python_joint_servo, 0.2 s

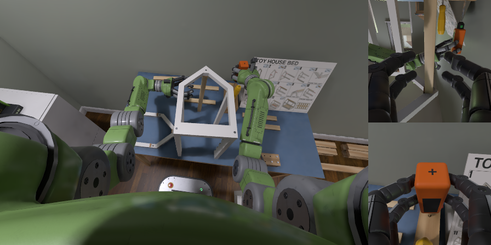R joints 6 3 24 86 30 -59 88, 716 -214 241, 89 10 -44, 13 -99 4, 34, tips 19 -22 144, 18 28 147, -18 27 146, -18 -23 143. L joints 10 22 27 25 128 -121 -156, 582 36 211, 4 -100 -1, 100 4 1, 42, tips 19 29 147, 18 -29 146, -18 -30 147, -18 29 147. Torso joints 747. Base. Camera 96 8 812, 43 6 -90, 13 -99 0
right.servo_j([0.102, 0.048, 0.413, 1.502, 0.526, -1.022, 1.542])
right.gripper.move(0.034)
right.move_thumb(0.019, -0.022, 0.144)
right.move_index(0.018, 0.028, 0.147)
right.move_middle(-0.018, 0.027, 0.146)
right.move_ring(-0.018, -0.023, 0.143)
left.servo_j([0.182, 0.384, 0.479, 0.428, 2.241, -2.104, -2.720])
left.gripper.move(0.042)
left.move_thumb(0.019, 0.029, 0.147)
left.move_index(0.018, -0.029, 0.146)
left.move_middle(-0.018, -0.030, 0.147)
left.move_ring(-0.018, 0.029, 0.147)
torso.move(0.747)
base.move(0.000, 0.000, 0.000)

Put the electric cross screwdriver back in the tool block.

right.servo_j([0.102, 0.045, 0.386, 1.480, 0.519, -0.962, 1.505])
right.gripper.move(0.019)
right.move_thumb(0.019, 0.014, 0.124)
right.move_index(0.018, -0.029, 0.109)
right.move_middle(-0.018, -0.028, 0.110)
right.move_ring(-0.018, 0.027, 0.107)
left.servo_j([0.182, 0.381, 0.481, 0.429, 2.242, -2.105, -2.719])
left.gripper.move(0.043)
left.move_thumb(0.019, 0.029, 0.146)
left.move_middle(-0.018, -0.030, 0.146)
